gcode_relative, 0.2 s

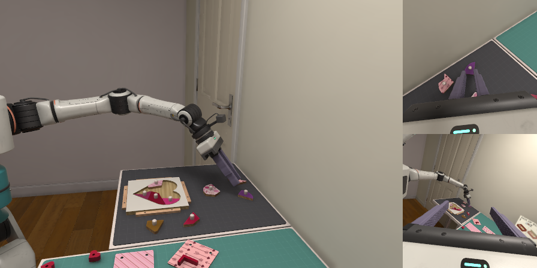R 403 -157 319, 30 95 -7, 92 -27 27, 128. L 701 519 55, 60 16 -78, 26 -97 0, 24. Base. Camera 974 -218 435, -46 84 -28, 87 49 3

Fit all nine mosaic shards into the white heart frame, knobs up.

T2 G91 G1 X9.7 Y2.7 Z-4.1
